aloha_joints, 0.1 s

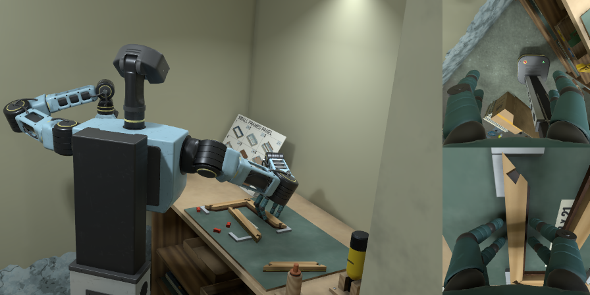R joints 47 50 -49 78 -116 89 65, 522 -362 35, 0 1 -100, -68 73 1, 39, tips 18 -28 131, 19 28 131, -19 28 131, -19 -27 131. L joints 94 72 -70 133 -72 106 -26, 333 240 279, 0 0 -100, 0 -100 0, 112, tips 19 66 131, 19 -66 131, -19 -66 131, -19 66 131. Torso joints 721. Base. Camera -1313 -617 886, 92 23 -30, 26 -96 6
[1.643, 1.257, -1.222, 2.325, -1.261, 1.855, -0.454, 1.00, 0.019, 0.066, 0.131, 0.019, -0.066, 0.131, -0.019, -0.066, 0.131, -0.019, 0.066, 0.131, 0.816, 0.878, -0.850, 1.359, -2.023, 1.554, 1.128, 0.35, 0.018, -0.028, 0.131, 0.019, 0.028, 0.131, -0.019, 0.028, 0.131, -0.019, -0.027, 0.131, 0.721, 0.000, 0.000, 0.000]

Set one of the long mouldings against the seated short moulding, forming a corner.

[1.643, 1.258, -1.221, 2.327, -1.260, 1.855, -0.453, 1.00, 0.019, 0.066, 0.131, 0.019, -0.066, 0.131, -0.019, -0.066, 0.131, -0.019, 0.066, 0.131, 0.831, 0.923, -0.846, 1.509, -1.994, 1.635, 1.125, 0.57, 0.018, -0.039, 0.131, 0.019, 0.041, 0.131, -0.019, 0.040, 0.131, -0.019, -0.040, 0.131, 0.721, 0.000, 0.000, 0.000]
